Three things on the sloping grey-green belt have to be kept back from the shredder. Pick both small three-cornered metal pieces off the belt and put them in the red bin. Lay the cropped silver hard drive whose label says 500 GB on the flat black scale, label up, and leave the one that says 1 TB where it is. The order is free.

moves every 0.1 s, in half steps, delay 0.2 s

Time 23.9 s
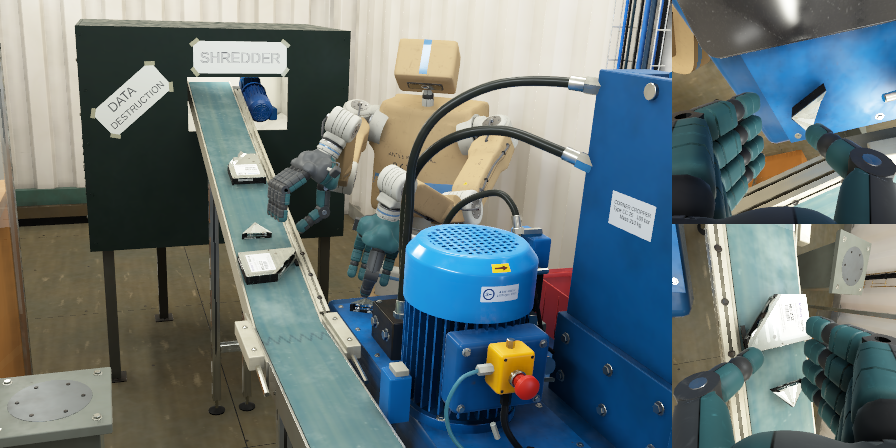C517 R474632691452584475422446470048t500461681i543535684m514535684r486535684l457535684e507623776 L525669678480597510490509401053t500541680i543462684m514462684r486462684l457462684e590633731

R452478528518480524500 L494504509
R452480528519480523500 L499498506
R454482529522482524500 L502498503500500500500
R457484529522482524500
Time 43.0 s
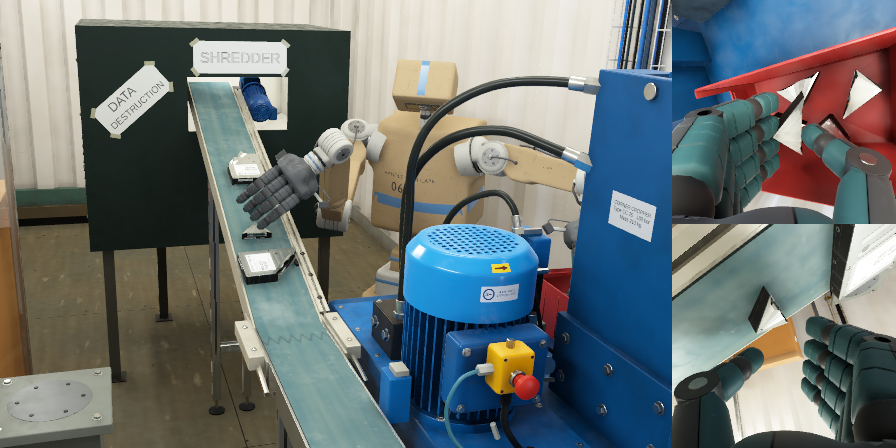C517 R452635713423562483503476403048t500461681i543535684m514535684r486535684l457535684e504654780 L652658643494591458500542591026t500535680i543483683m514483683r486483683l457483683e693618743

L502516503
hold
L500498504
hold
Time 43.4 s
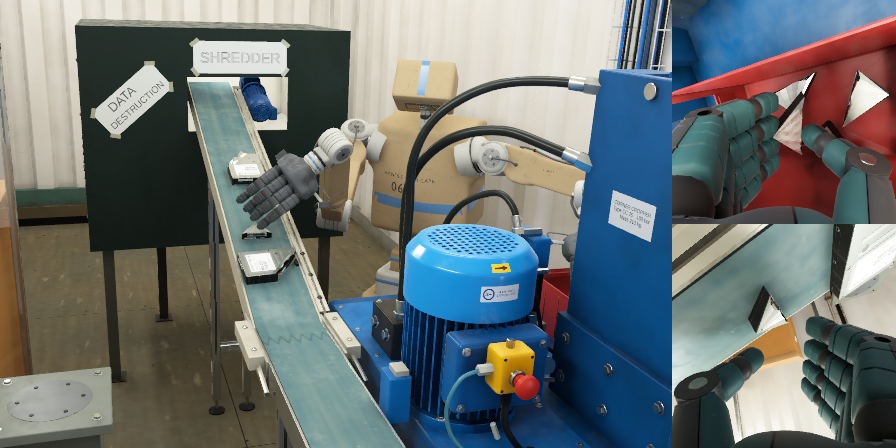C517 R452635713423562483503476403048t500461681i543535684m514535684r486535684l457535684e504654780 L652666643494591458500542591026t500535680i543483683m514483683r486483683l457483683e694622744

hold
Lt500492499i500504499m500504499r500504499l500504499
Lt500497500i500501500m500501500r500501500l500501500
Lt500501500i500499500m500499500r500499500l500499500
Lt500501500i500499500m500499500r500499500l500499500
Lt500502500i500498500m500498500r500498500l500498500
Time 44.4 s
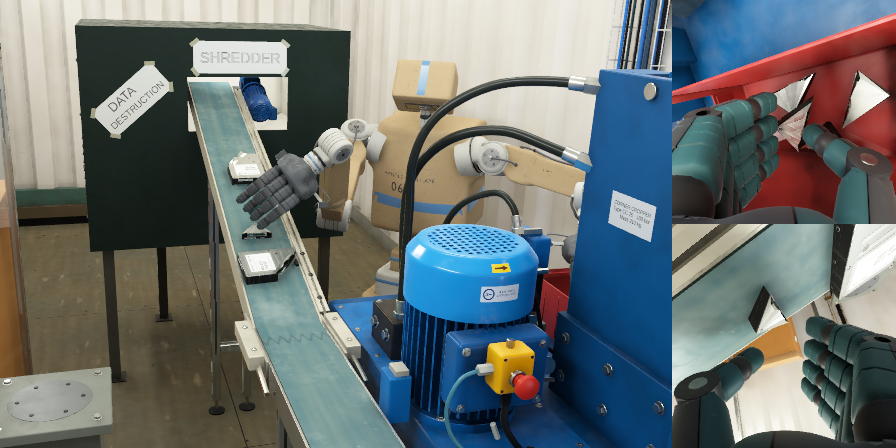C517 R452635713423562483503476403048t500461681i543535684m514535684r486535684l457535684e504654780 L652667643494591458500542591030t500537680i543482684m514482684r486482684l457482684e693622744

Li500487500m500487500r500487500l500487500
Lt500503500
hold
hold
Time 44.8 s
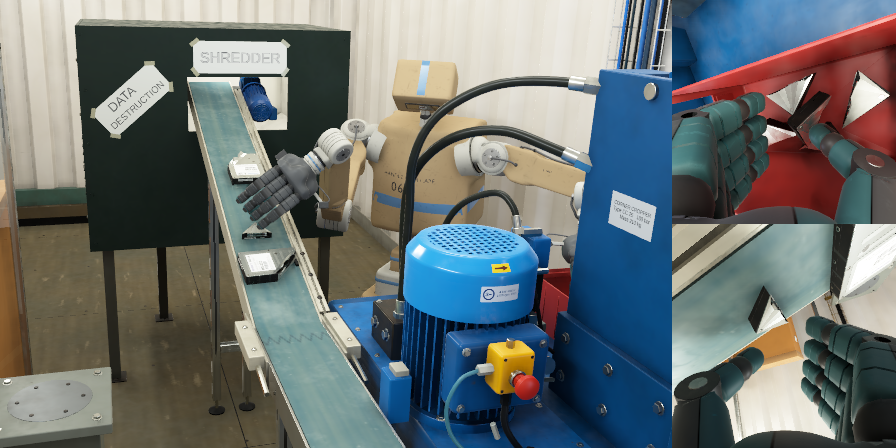C517 R452635713423562483503476403048t500461681i543535684m514535684r486535684l457535684e504654780 L652667643494591458500542591051t500545680i543468684m514468684r486468684l457468684e693622744

L500494504
hold
Lt500499500
Lt500498500
L503494505t500497500
L503490505t500496500
L500480504497500502500t500495500
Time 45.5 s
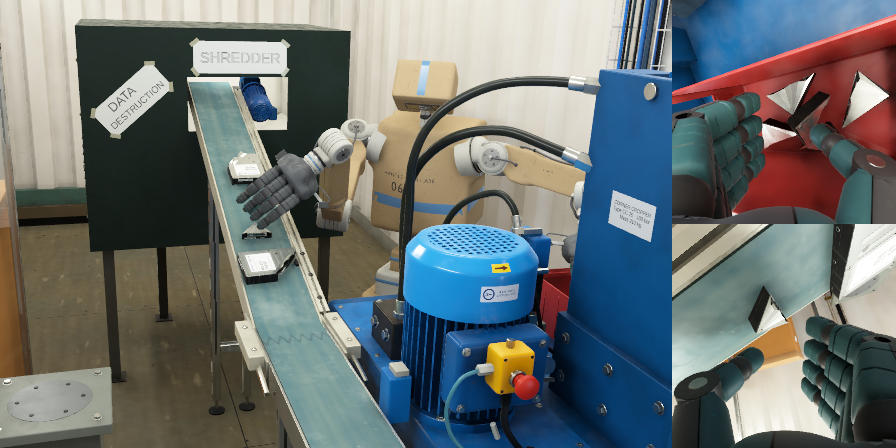C517 R452635713423562483503476403048t500461681i543535684m514535684r486535684l457535684e504654780 L652667643494591458500542591058t500546680i543463684m514463684r486463684l457463684e693622744

L499468506497498502500t500496500
L501452506495494503500
L501438506494490506500
L503418508493484507500
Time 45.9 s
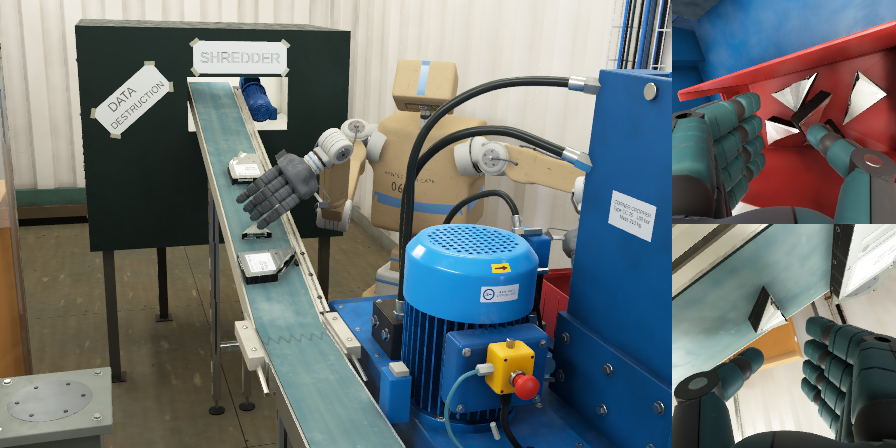C517 R452635713423562483503476403048t500461681i543535684m514535684r486535684l457535684e504654780 L652663643493590457498543590054t500542680i543463684m514463684r486463684l457463684e694619744

L499404510492480510500
L489406521495474510500
L479418527497470511500
R499498503 L471436533497468511500
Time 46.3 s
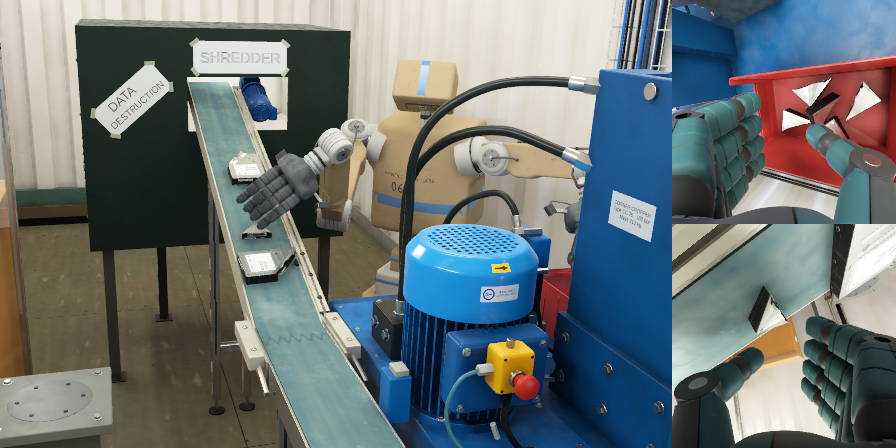C517 R451635713423562483503476403048t500461681i543535684m514535684r486535684l457535684e504654780 L651645644494587451484548586053t500541681i543463684m514463684r486463684l457463684e696605747

L466454533500466512500
L465468534500466512500
L465476534500468512500
L467480535500470512500
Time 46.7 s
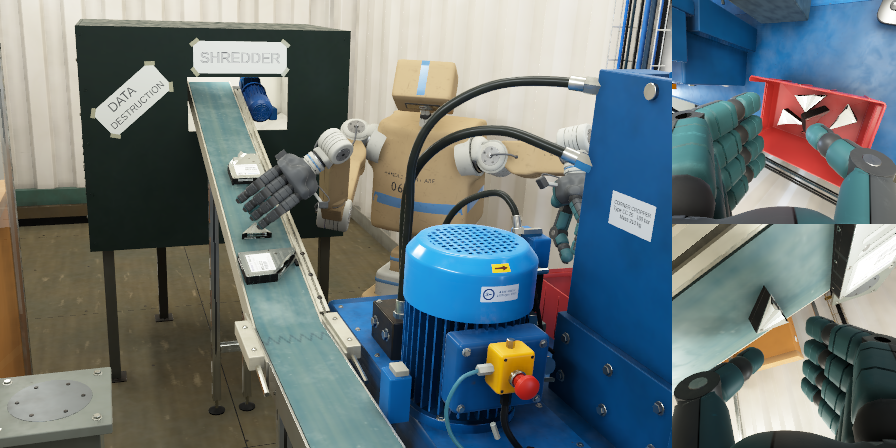C517 R451635713423562483503476403048t500461681i543535684m514535684r486535684l457535684e504654780 L644633650499586450458545579053t500541680i543463684m514463684r486463684l457463684e695601746

L468482532499472510500
L475486525500478507500
L486492518501484506500
L495496510
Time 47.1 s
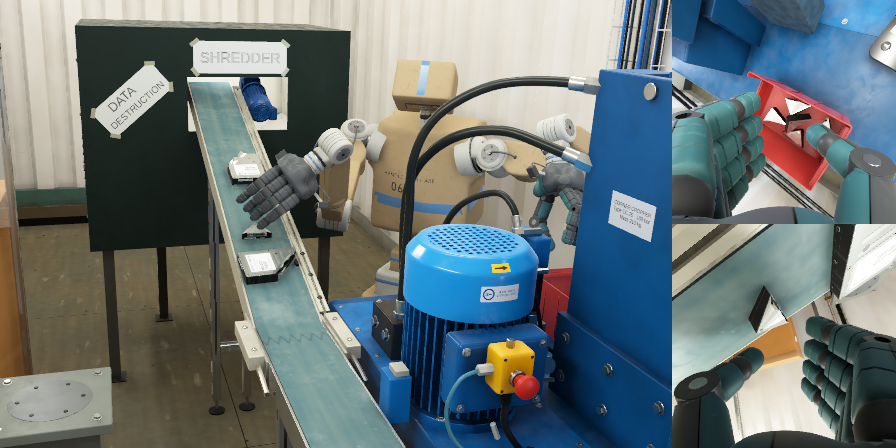C517 R452635713423562483503476403048t500461681i543535684m514535684r486535684l457535684e504654780 L637629655503586449439542568053t500541680i543463684m514463684r486463684l457463684e691606740

L499496506500498500500
hold
hold
Ri500499500m500499500r500499500l500499500
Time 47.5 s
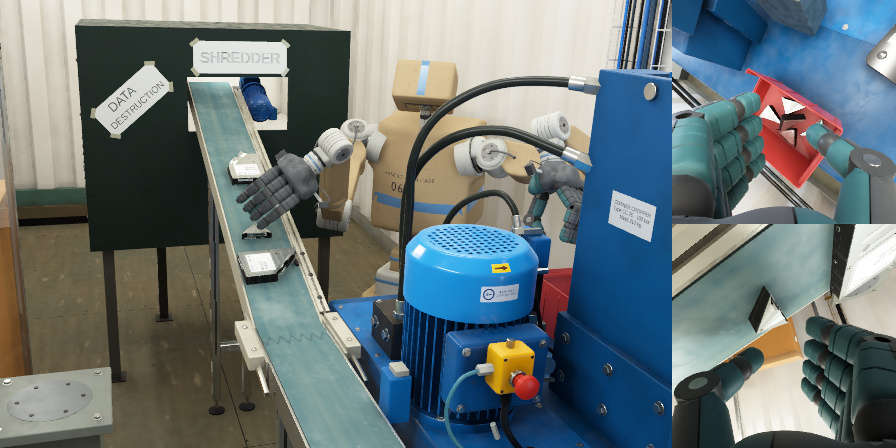C517 R451635713423562483503476403048t500461681i543535684m514535684r486535684l457535684e504654780 L635629657505586450433540563053t500541681i543463684m514463684r486463684l457463684e689609738

R500502504498504501500t500504499i500498499m500498499r500498499l500498499
R501506506499508503500t500502500i500498500m500498500r500498500l500498500
R501508506499508503500i500499500m500499500r500499500l500499500
R501508506501506502500
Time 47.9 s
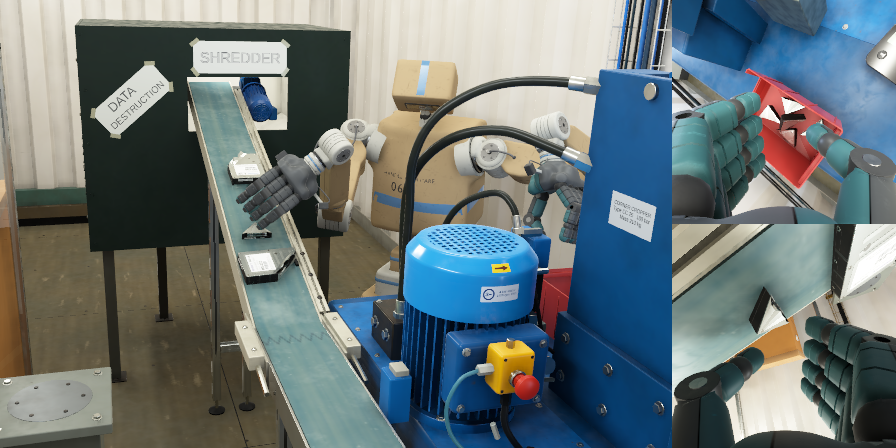C517 R451635713423561483502476403048t500461681i543535684m514535684r486535684l457535684e504654780 L635629657505586450433540563053t500541680i543463684m514463684r486463684l457463684e688610737

R501508506
R499508506500502500500
R499508506
R499508506
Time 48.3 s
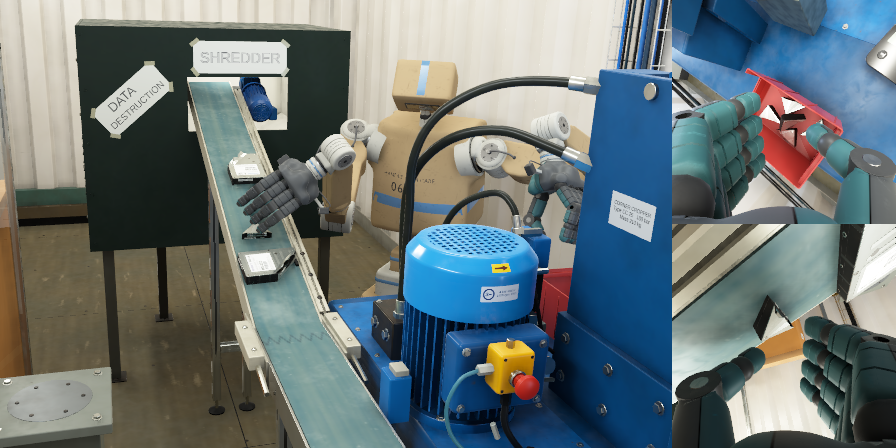C517 R452638714421560487498476403045t500463680i543534684m514534684r486534684l457534684e506656780 L635629657505587450433540563053t500541680i543463684m514463684r486463684l457463684e688610737

R499508506
R497508507
R497508507
R499508506
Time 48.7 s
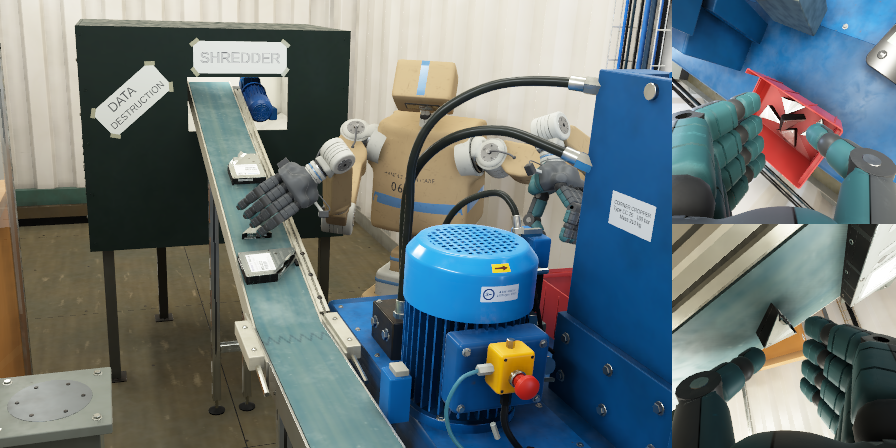C517 R452640714421560487497476403045t500463680i543534684m514534684r486534684l457534684e507657781 L635629657505586450433540563053t500541680i543463684m514463684r486463684l457463684e688610738

R499506506
R500506507
R500508507
R499508506
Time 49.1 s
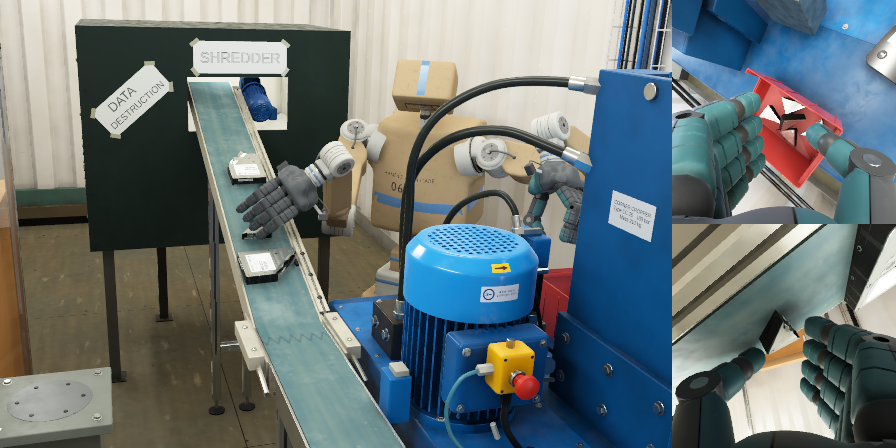C517 R451642715421560487497476403045t500463680i543534684m514534684r486534684l457534684e507659783 L635629657505586450433540563053t500541680i543463684m514463684r486463684l457463684e688610737

R499496503
R498496501
hold
hold
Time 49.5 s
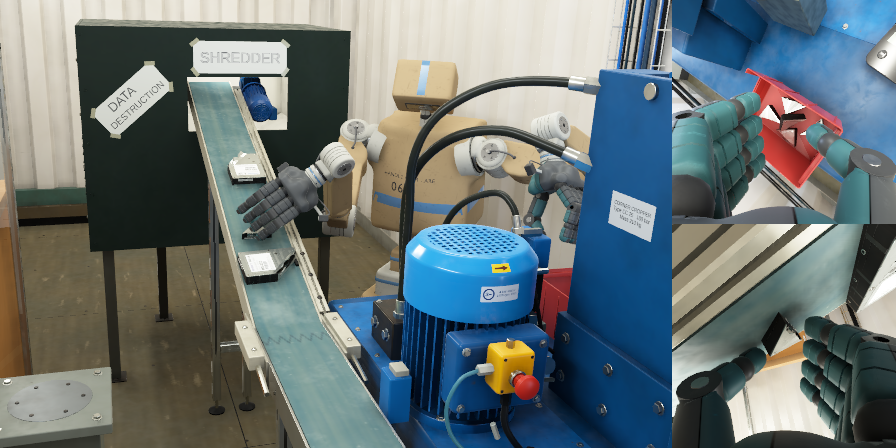C517 R452643715421560487497477403044t500464680i543534684m514534684r486534684l457534684e508660783 L635629657505586450433540563053t500541680i543463684m514463684r486463684l457463684e688610737

Rt500499500 L501496506
hold
Rt500504500i500496500m500496500r500496500l500496500
R499498503t500505500i500495500m500495500r500495500l500495500
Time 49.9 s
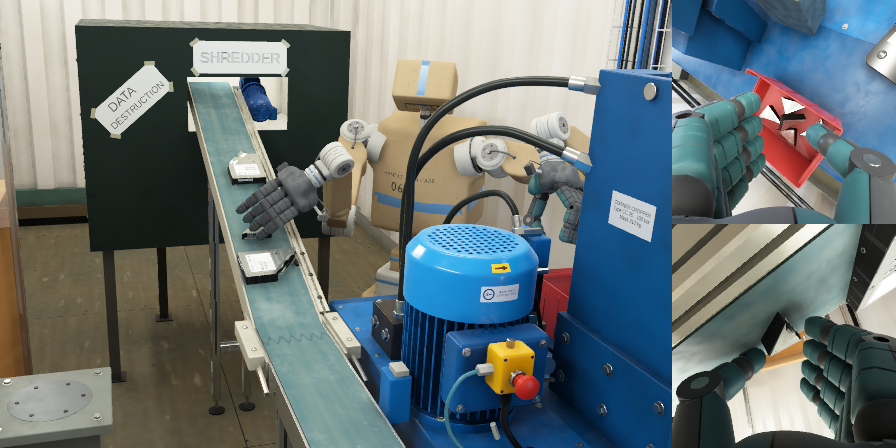C517 R451643715421560487497476403044t500464680i543534684m514534684r486534684l457534684e507660783 L635629657505586450433540563053t500541680i543463684m514463684r486463684l457463684e688610738

R499500506i500495500m500495500r500495500l500495500
R497500507t500505500i500495500m500495500r500495500l500495500
R497498507t500505500i500495500m500495500r500495500l500495500
R499498506t500505500i500495500m500495500r500495500l500495500
R499498506t500505500i500495500m500495500r500495500l500495500
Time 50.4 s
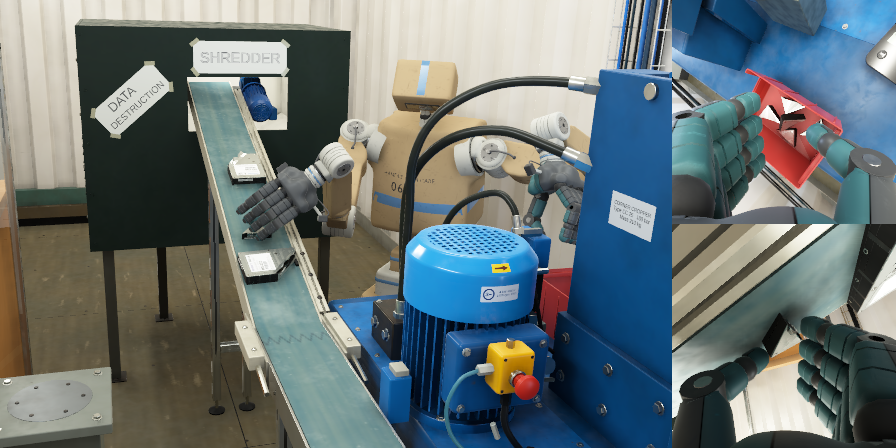C517 R451643716421560487497476403035t500468680i543529684m514529684r486529684l457529684e507660783 L635629657505586450433540563053t500541680i543463684m514463684r486463684l457463684e688610738

R499500506t500505500i500495500m500495500r500495500l500495500
Rt500505500i500495500m500495500r500495500l500495500
Rt500501500i500500499m500495500r500495500l500495500
Rt500499500i500501500m500494500r500494500l500494500
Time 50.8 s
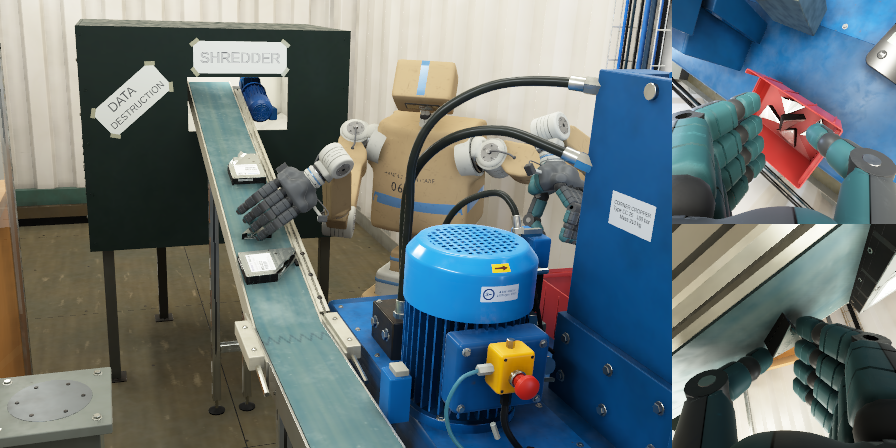C517 R451644716421560487497476403026t500472680i543524684m514524684r486524684l457524684e507661784 L635629657505586450433540563053t500541680i543463684m514463684r486463684l457463684e688610738

Rm500494500r500494500l500494500
hold
Rm500493499r500493499l500493499
Rm500493499r500493499l500493499
Rm500493499r500493499l500493499
Rm500498499r500493499l500493499
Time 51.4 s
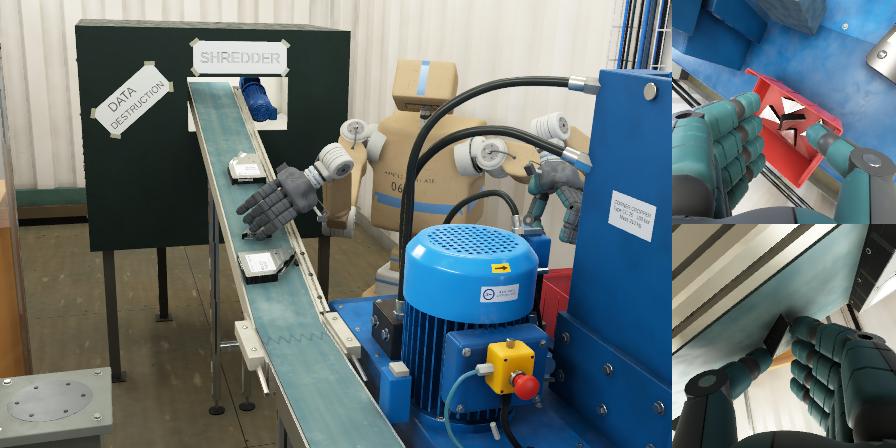C517 R451644716421560487497476403022t500472681i543520684m514520684r486520684l457520684e507661784 L635629657505587450433540563053t500541681i543463684m514463684r486463684l457463684e688610738

Rr500493499l500493499
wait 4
Rt500503499i500497499m500497499r500497499l500497499
Rt500507497i500495498m500495498r500495498l500495498
Rt500511497i500494498m500494498r500494498l500494498
Rt500512496i500493498m500493498r500493498l500493498
hold
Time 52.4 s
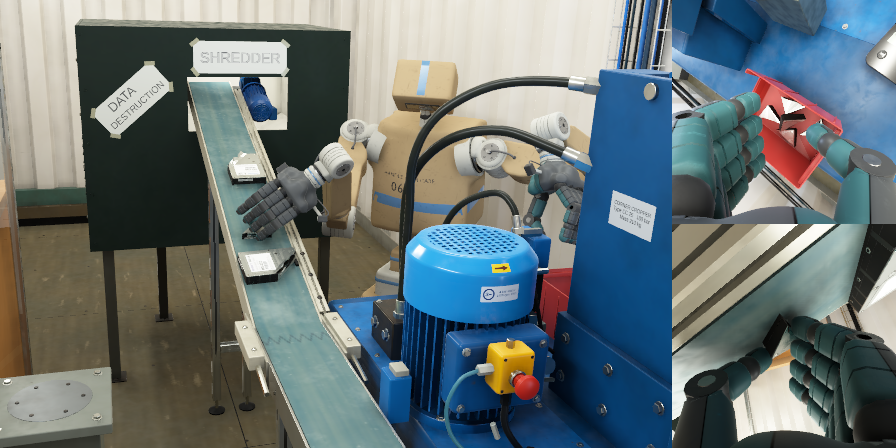C517 R451644716421560487497476403021t500472680i543518684m514518684r486518684l457518684e507661784 L635629657505586450433540563053t500541680i543463684m514463684r486463684l457463684e688610738

Ri500494498
hold
hold
R502486499500498500500 L496498505500496504500t500502500i500498500m500498500r500498500l500498500
R506474494498496501500 L492500505501490509500
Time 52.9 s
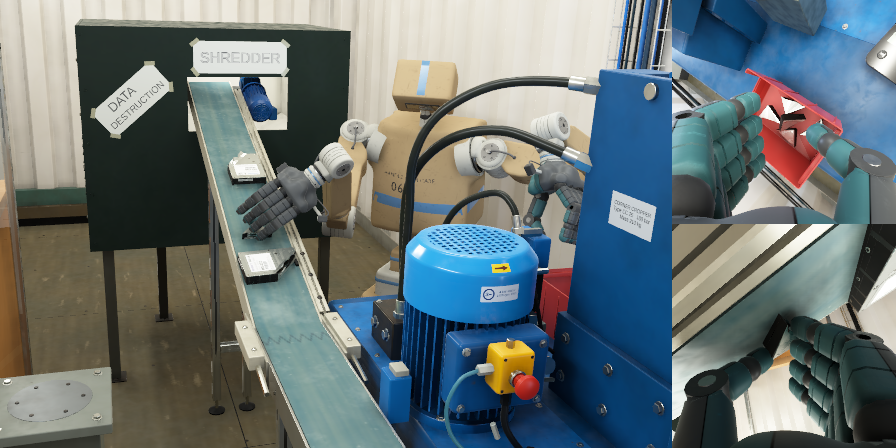C517 R451644716421560487497475403019t500473680i543518684m514518684r486518684l457518684e507661784 L635629657505586450433540563053t500541680i543463684m514463684r486463684l457463684e688610738

R516464480494488499500 L485502507502482515500
R529466470493482497500t500507498i500496498m500496498r500496498l500496498 L479504508504476521500t500501500
R544472458492474495500t500508498i500495498m500495498 L475504509505474523500
R558480449492468491500t500509497r500495498l500495498 L472506508505472523500
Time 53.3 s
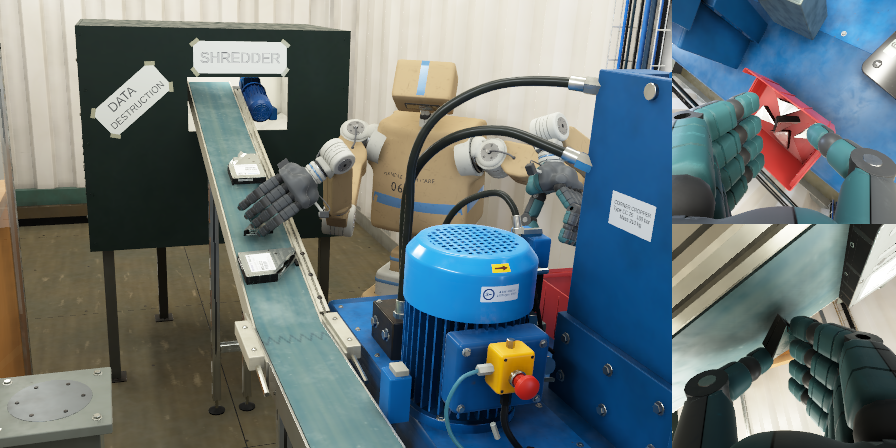C517 R453640714422560482501474404019t500473680i543517684m514517684r486517684l457517684e507659782 L633629658503587451426535558056t500542680i543461684m514461684r486461684l457461684e687611736

R563488446494466490500t500511497 L472506508505472523500
R562496449494464490500 L470506509507472522500
R562504452495464489500r500495498l500495498 L470504509507472522500
R559508456497464488500i500495498 L469504507506472520500
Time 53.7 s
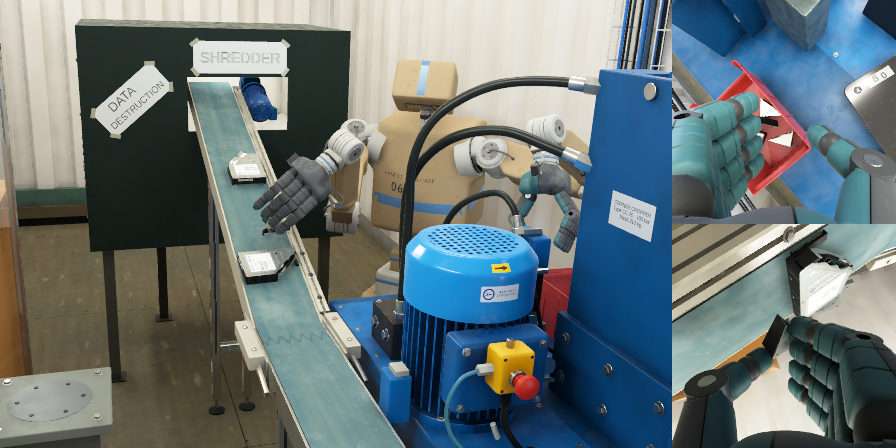C517 R464636702432563463521468407019t500473680i543517684m514517684r486517684l457517684e511656780 L627632659497589455411518541056t500543680i543461684m514461684r486461684l457461684e684616733

R559510458499464487500 L469504507506472520500
R558514461500466486500 L468504509505472523500
R558518464501466487500 L468504509507472522500
R560520467500464488500 L468504509507472522500
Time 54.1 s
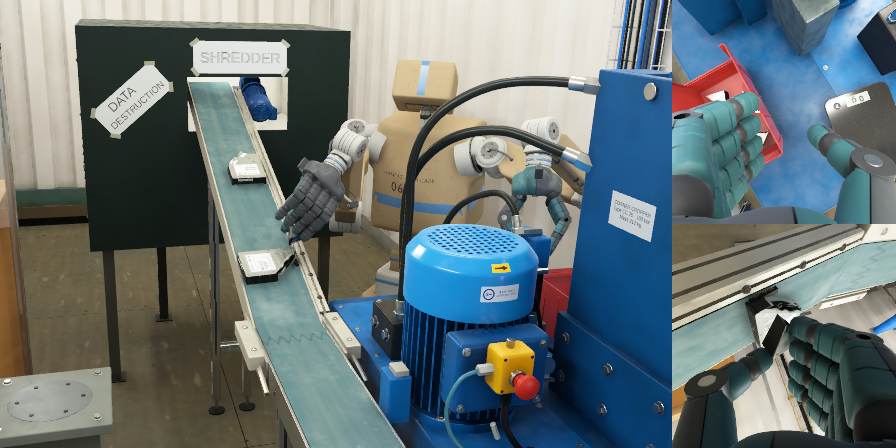C517 R478638691450568446541464416019t500473680i543517684m514517684r486517684l457517684e512656780 L620633660492591458402501521056t500543680i543461684m514461684r486461684l457461684e679621730

R559524470500464488500 L467502507507472522500
R557528471500464488500 L467502507508474521500
R558530473500464488500 L467502507508472521500
R558532473498464489500 L467504507508472521500
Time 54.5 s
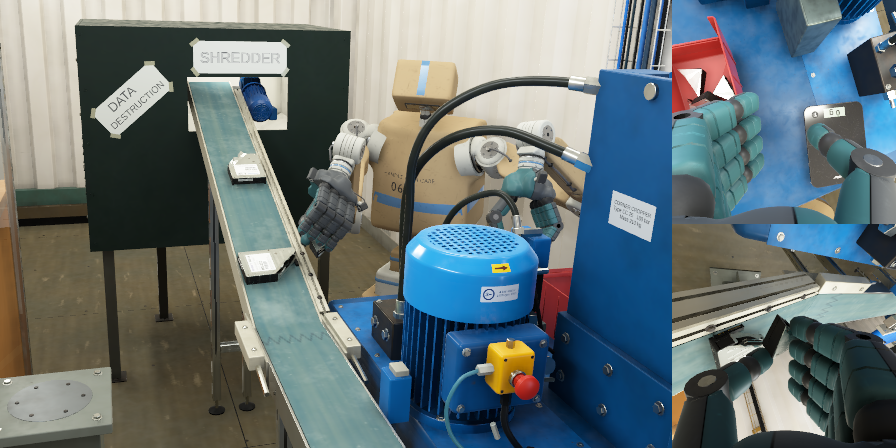C517 R492643682471572437558461429019t500473680i543517684m514517684r486517684l457517684e512656780 L612635661485591460401483498056t500543680i543461684m514461684r486461684l457461684e675624727

R560536474496462490500 L467502507508472521500
R558542475495462492500 L465502505508472521500
R556546477493464493500 L465502505508472521500
R553550479491464494500 L465502505508472521500
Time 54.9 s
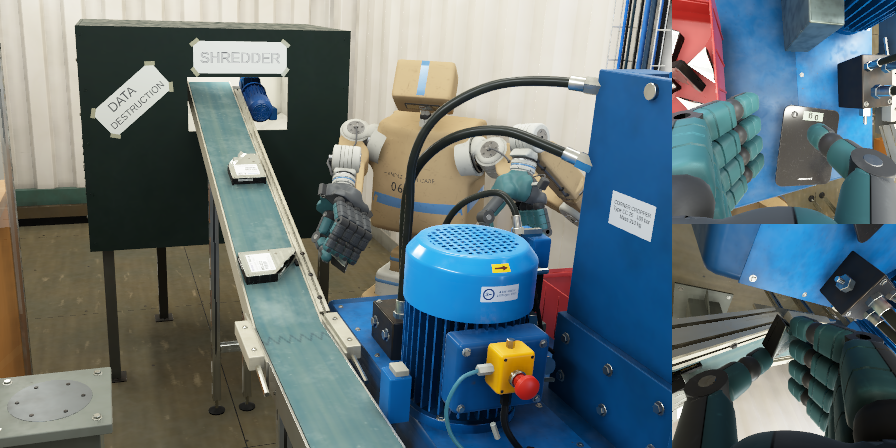C517 R506651675494573431572456447019t500473680i543517684m514517684r486517684l457517684e512659781 L605637662479590463408469476056t500543680i543461684m514461684r486461684l457461684e670628725

R544556480488466496500 L465502505510472520500
R532560480487468499500 L465502505510472520500
R518556484487474501500 L465502505510472520500
R507544489488482503500 L467500504508472521500
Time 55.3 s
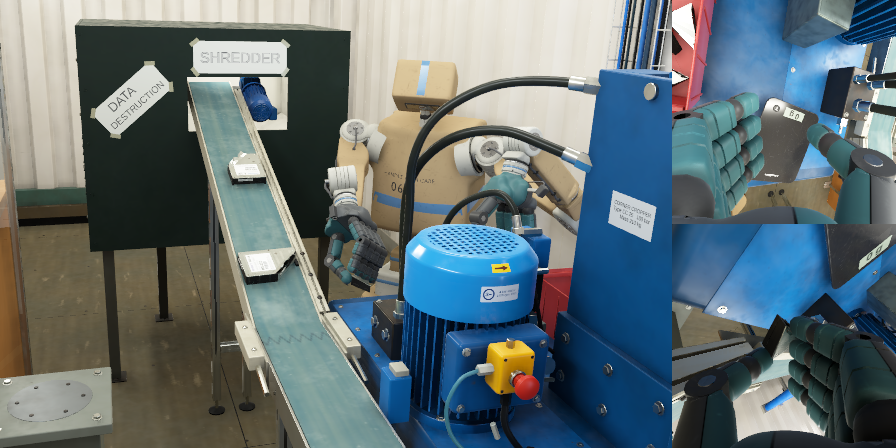C517 R517661670513569429581451467019t500473680i543517684m514517684r486517684l457517684e513664785 L598638662474589464420459457056t500543680i543461684m514461684r486461684l457461684e666632723

R501534494489488502500 L467500504507474519500
R498524497491492501500 L472500504509476518500
R497512499496496500500 L477498505509480514500
L483498503505486508500
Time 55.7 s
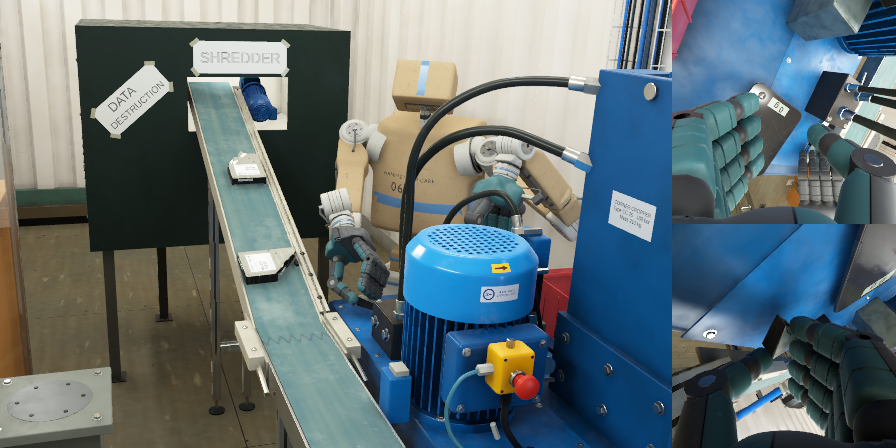C517 R521672666525563427585450486019t500473680i543517684m514517684r486517684l457517684e513668789 L590639662468588464439452437056t500543680i543461684m514461684r486461684l457461684e662635723

L490498504501494506500
hold
hold
hold
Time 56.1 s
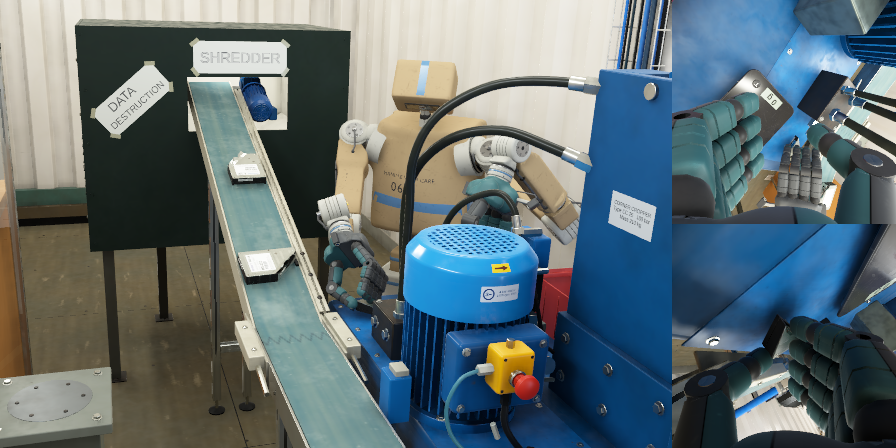C517 R520675665527561425586450490019t500473680i543517684m514517684r486517684l457517684e513669789 L586640663465587464452451427056t500543680i543461684m514461684r486461684l457461684e659637722

hold
hold
R501494502
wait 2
R499496503
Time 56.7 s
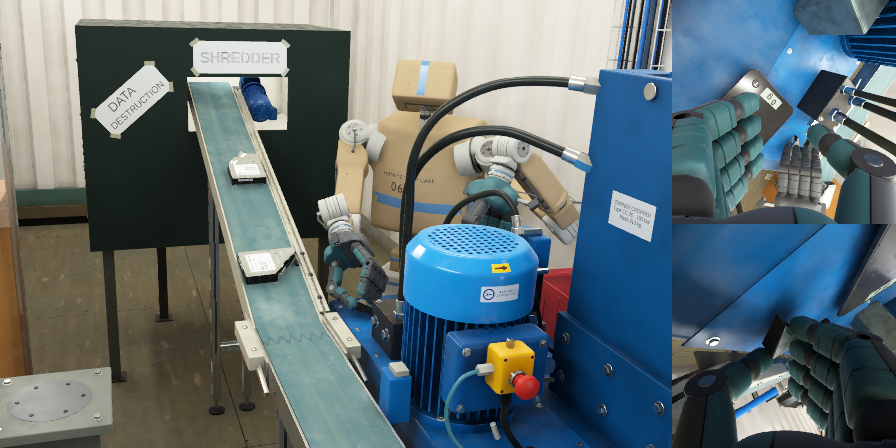C517 R520675665527561426586450490019t500473680i543517684m514517684r486517684l457517684e513669789 L586640663464586464452450427056t500543680i543461684m514461684r486461684l457461684e660637722

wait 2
R499498503
R499504503
R499508503500498500500
R501508502
R499506503
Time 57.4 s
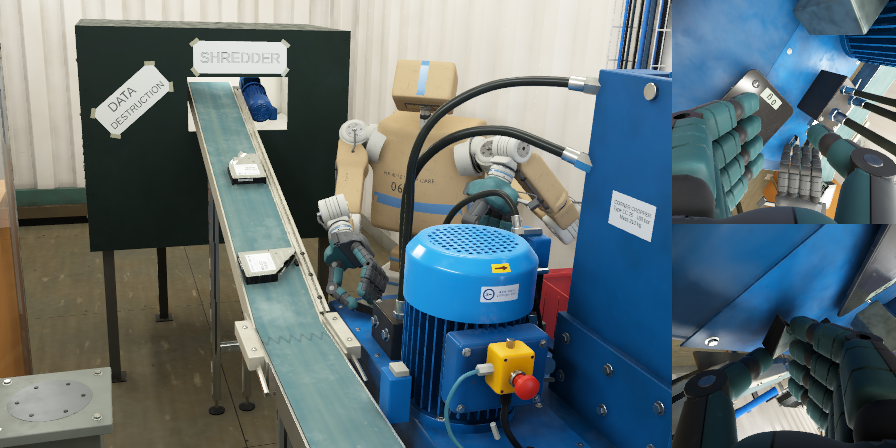C517 R520675665527561425586450490019t500473680i543517684m514517684r486517684l457517684e513669789 L586640663464586464452450427056t500543680i543461684m514461684r486461684l457461684e660637722

R500506504
R500506504
R499496503
hold
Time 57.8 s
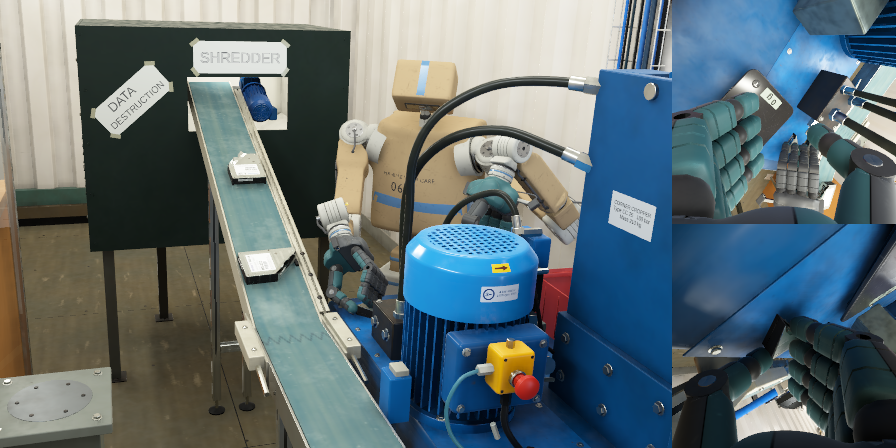C517 R521678665527561426586450491019t500473680i543517684m514517684r486517684l457517684e513670790 L586640663464586464452450427056t500543680i543461684m514461684r486461684l457461684e660637722

hold
hold
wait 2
Rt500507498i500497499m500497499r500497499l500497499 L496498500504494502500
Rt500501500i500499500m500499500r500499500l500499500 L492500498506488506500
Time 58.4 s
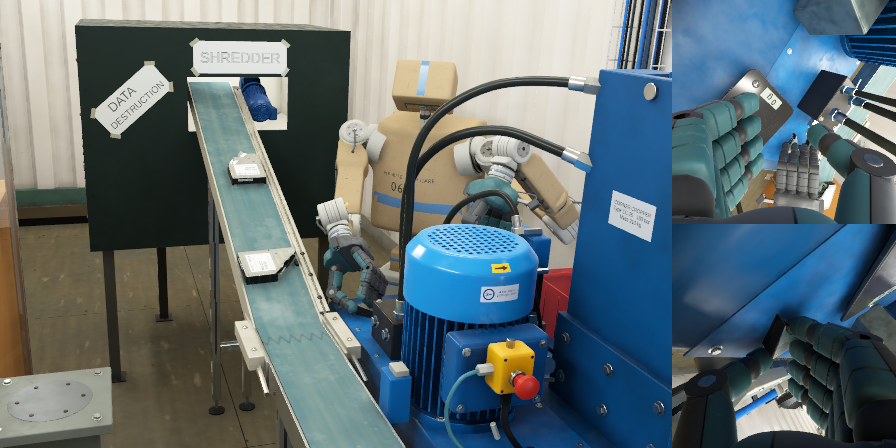C517 R521678665528561426586450491019t500473680i543517684m514517684r486517684l457517684e512670790 L586640663464586464452450427056t500543680i543461684m514461684r486461684l457461684e660637722

R499494503t500499500i500501500m500501500r500501500l500501500 L487504494510482508500
Rt500498500i500502500m500502500r500502500l500502500 L483504492514476510500
Rt500498500i500502500m500502500r500502500l500502500 L479506489516472511500
Rt500498500i500503500m500503500r500503500l500503500 L478508491519470512500
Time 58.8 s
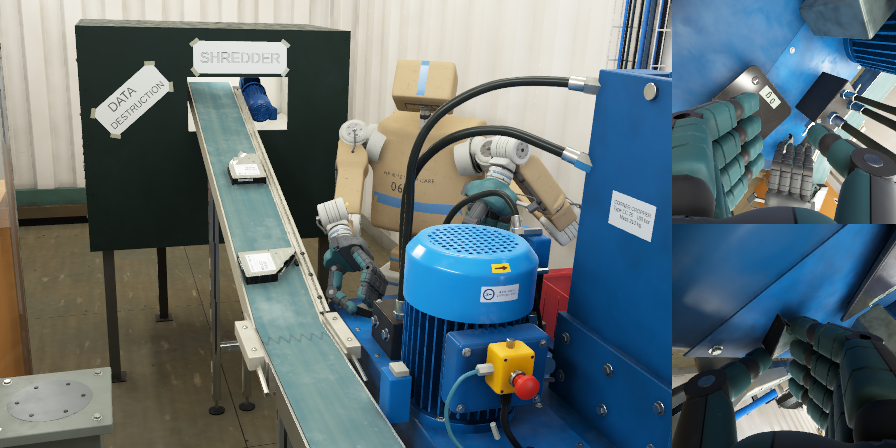C517 R520678665528561426586450491021t500471681i543518684m514518684r486518684l457518684e512670790 L584641662464587466461452421056t500543680i543461684m514461684r486461684l457461684e657638721

Rt500493500i500508500m500510500r500510500l500510500 L477508493519470512500
R502490503t500488500i500509499m500514500r500514500l500514500 L475508494516470511500
R503474505504502502500t500490499i500513499 L474508493516470511500
R503454505510504505500t500495500i500508500 L472508494518472510500
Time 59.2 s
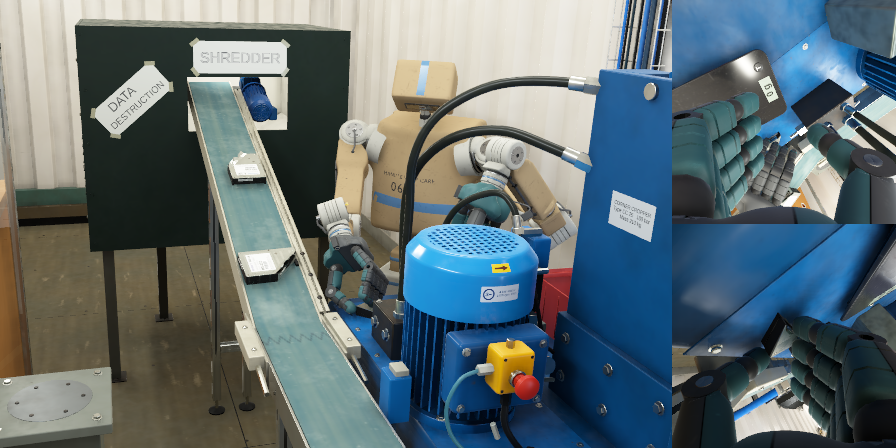C517 R520678665527561426586450491026t500469681i543520684m514520684r486520684l457520684e513670790 L580643659463588470481461410056t500543680i543461684m514461684r486461684l457461684e649641720

R501430509517506508500t500501500i500503500 L472508496518472510500
R493412516522510512500t500503500 L470506498518472510500
R472406523522514517500 L471508499519470507500
R449410525521514518500 L468508501519470507500
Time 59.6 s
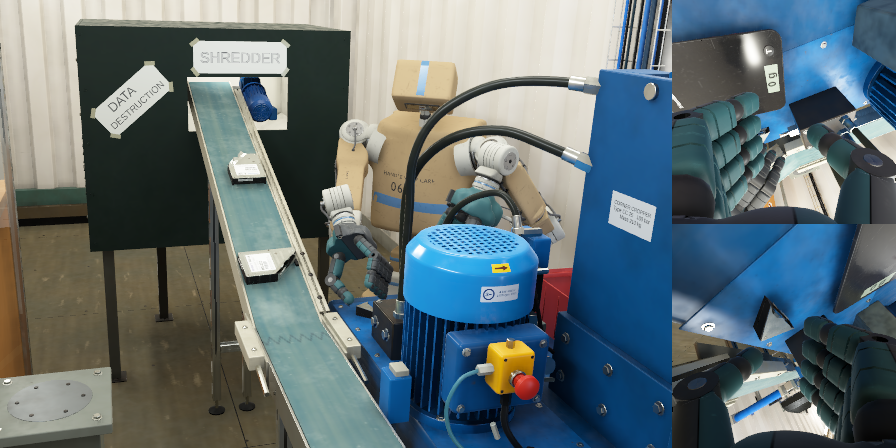C517 R521671665524566429587453486047t500460680i543533684m514533684r486533684l457533684e512664785 L574646657462589474504474404056t500543680i543461684m514461684r486461684l457461684e641642718

R432420524518514514500 L466510502520472509500
R423428525516514514500 L465510505520472509500
R419434525515512512500 L465510508520472506500
R417436526512512511500 L463510509520472506500
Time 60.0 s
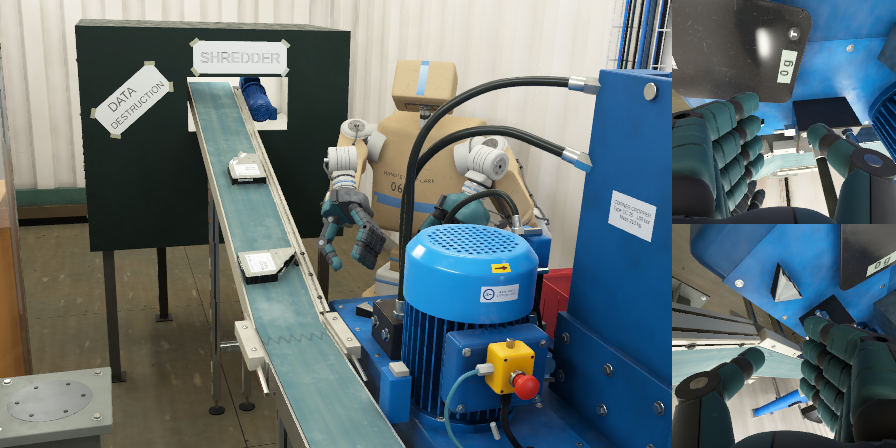C517 R513652670509578438590466471045t500462681i543533684m514533684r486533684l457533684e507648776 L567649657462590479528489405056t500543680i543461684m514461684r486461684l457461684e633643717

R413438526511512510500 L461510510520472506500
R413442526511510510500 L461510513520472506500
R414444528508510509500 L460512516522472505500
R413446531505510508500 L460512516522472505500
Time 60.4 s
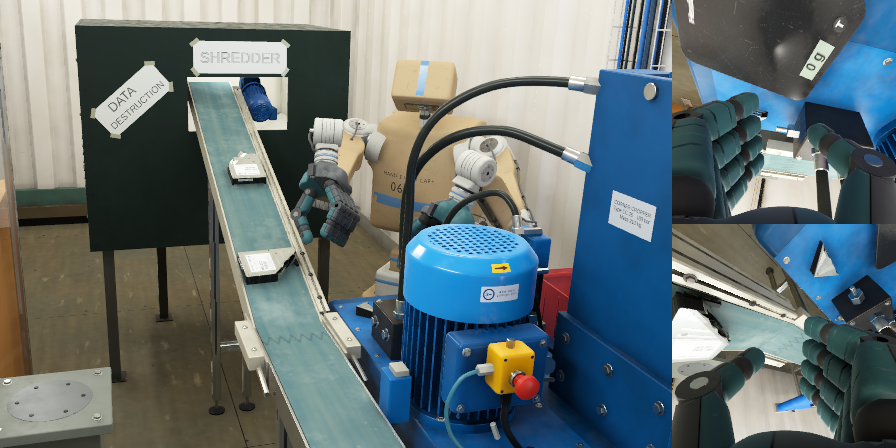C517 R492637676496585447589479459045t500462681i543533684m514533684r486533684l457533684e497635773 L558652658461591486550509414056t500543680i543461684m514461684r486461684l457461684e624644717

R413446531504508507500 L456510516521470503500
R411448532506508506500 L454510517520470502500
R411450535506510506500 L454512517519470500500
R412450536503510505500 L455510514519470500500
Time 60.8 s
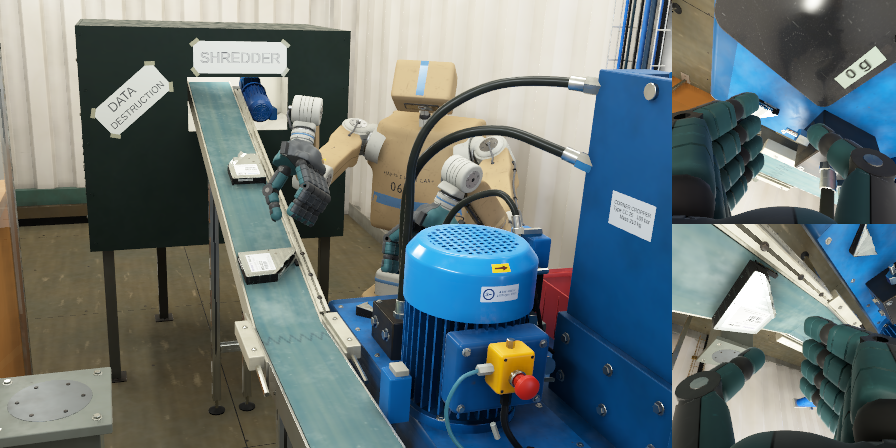C517 R473625682487587452587486452045t500462681i543533684m514533684r486533684l457533684e486624774 L549656661460591493568524431056t500543680i543461684m514461684r486461684l457461684e616645718

R413450538501508506500 L453510515518470498500
R411452539501508506500 L453510515517468497500
R412454541503508505500 L455510514514468496500
R414454544502508503500 L458510512512468493500
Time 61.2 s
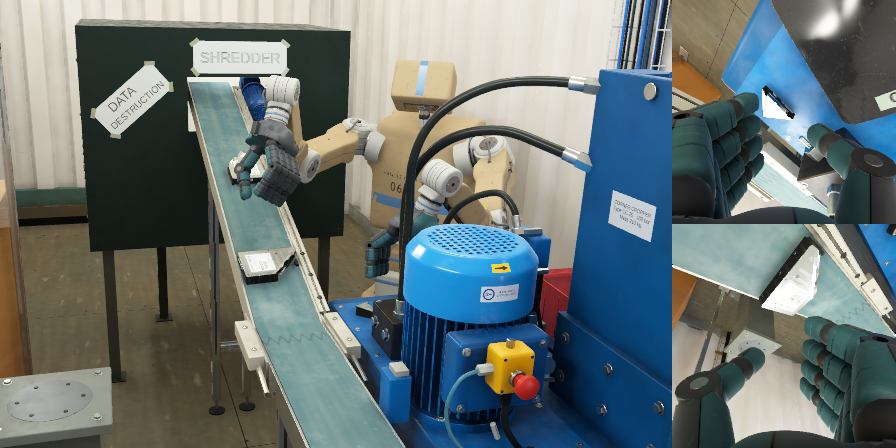C517 R453615689481588456584491446045t500462681i543533684m514533684r486533684l457533684e477613777 L538659664462592498582533453056t500543680i543461684m514461684r486461684l457461684e606644720

R416454546500508504500 L463510509511468491500
R414456547499508506500 L469510507510468489500
R417456548499508506500 L475512506509468487500
R418458549499510506500 L479512504508468486500
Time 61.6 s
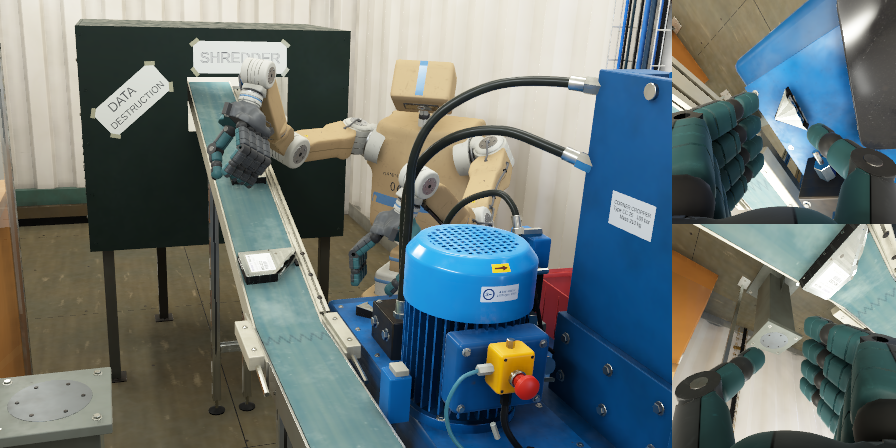C517 R433606698476588459581494441045t500462681i543533684m514533684r486533684l457533684e468604783 L529663666467595499592532478056t500543680i543461684m514461684r486461684l457461684e596643722

R419458551499510506500 L485512502506468487500
R420458553499508506500 L492512503503470486500
R424458552499506506500 L497510502503476489500
R430462551497508507500 L499506503502482492500
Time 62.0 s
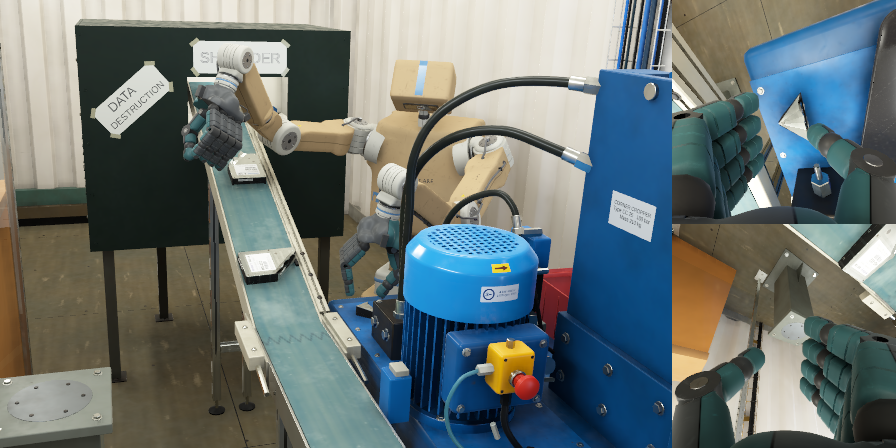C517 R414597708471587460577496436045t500462681i543533684m514533684r486533684l457533684e462595789 L524666666478598498597522504056t500543680i543461684m514461684r486461684l457461684e587639724

R447470540 L502504503499486494500
R466480528498504504500 L502504503500492496500
R486488516 L504502502501496497500
L504498502500498500500
